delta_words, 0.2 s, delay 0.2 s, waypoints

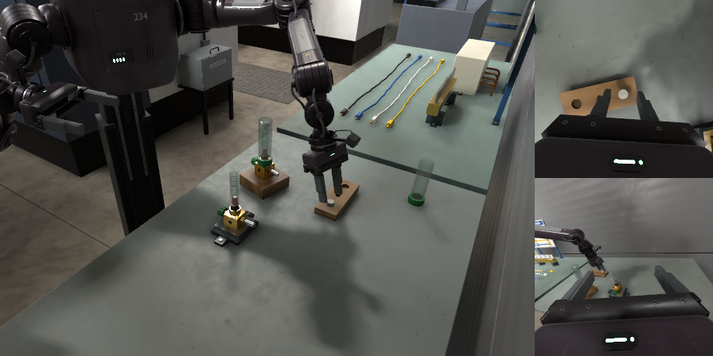R -329 327 700, 97 9 -23, -23 5 -97, 110. L 172 572 785, 21 95 -25, -76 0 -65, 46. Base. Camera 628, 1 56 83, 100 -2 0

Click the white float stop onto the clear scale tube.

R right 0 L down 20 tipaway 0 close 8 B500499500
